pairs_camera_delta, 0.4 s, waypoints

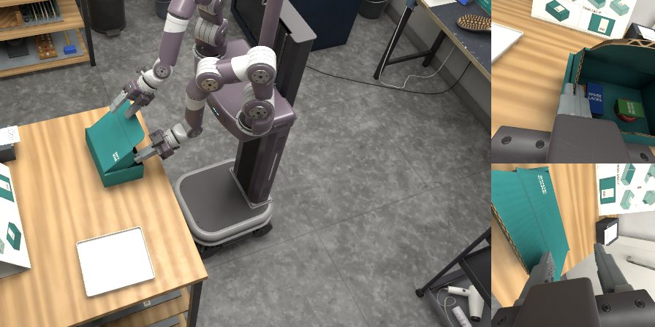R -430 -181 1729, -72 60 35, -56 -20 -81, 58. L -385 -19 1792, -86 50 -3, -47 -78 42, 2. Base. Camera 2400, 13 -57 -81

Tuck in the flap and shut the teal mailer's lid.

R: position x=+12 y=+26 z=+33 rotation rx=-0.5 ry=-0.1 rz=+0.0 | L: position x=+0 y=+0 z=+0 rotation rx=+0.1 ry=-0.2 rz=+0.1 grip=+1 | base forward=+0 left=+0 turn_left=+0.0
